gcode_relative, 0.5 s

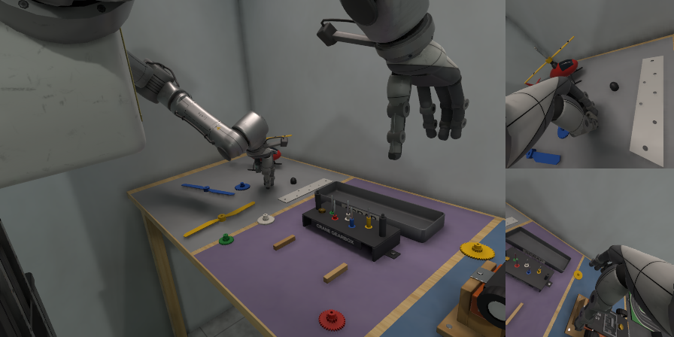R 483 -214 273, 0 0 -100, 100 0 0, 104, tips 9 -10 133, 25 112 135, 7 113 135, -11 113 131. L 564 311 27, -1 1 -100, -67 -74 0, 7, tips 16 -38 134, 26 -60 136, 7 -62 136, -11 -45 62. Base. Camera 37 -474 424, 49 80 -34, 83 -55 -12

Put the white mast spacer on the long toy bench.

T2 G91 G1 X0.0 Y-0.9 Z-8.4 A0.0 B0.0 C0.0 S8.1
T2 M100 (thumb) -0.8 8.4 2.0
T2 M100 (index) 0.9 -4.7 1.4
T2 M100 (middle) 0.3 -5.7 2.0
